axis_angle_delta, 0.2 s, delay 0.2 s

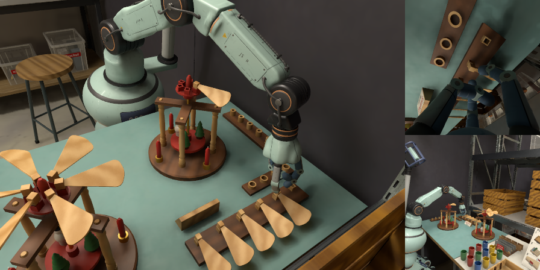R 645 156 871, 16 0 -99, 99 2 16, 31, tips 0 29 102, 18 10 147, -18 10 146. Base. Camera 958 -308 1432, -65 44 -62, 53 84 4

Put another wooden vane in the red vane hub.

position: -0.1 0.0 -2.6; thumb: 0.0 0.0 0.0; index: 0.1 0.1 -0.1; middle: 0.0 0.0 0.0
base: 0.0 0.0 0.0
